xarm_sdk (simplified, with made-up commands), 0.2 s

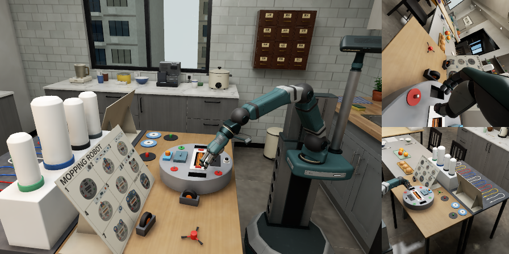R 425 -574 984, -15 -35 -92, 84 -54 7, 32, tips 15 23 124, 24 71 126, 7 70 125. Base. Camera 1301 -566 1495, -92 -9 -37, -10 99 2
arm.set_servo_cartesian([424.6, -573.6, 984.4, 175.6, 22.1, 55.9])
arm.set_gripper_position(288)
arm.move_thumb(15.2, 22.9, 124.4)
arm.move_index(24.1, 70.7, 125.7)
arm.move_middle(6.8, 70.1, 125.5)
base.move(0.0, 0.0, 0.0)

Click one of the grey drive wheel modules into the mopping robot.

arm.set_servo_cartesian([453.7, -590.6, 983.5, 175.2, 28.7, 62.7])
arm.set_gripper_position(286)
arm.move_thumb(15.0, 23.1, 124.4)
arm.move_index(23.8, 71.1, 125.8)
base.move(-0.1, 0.0, 0.0)
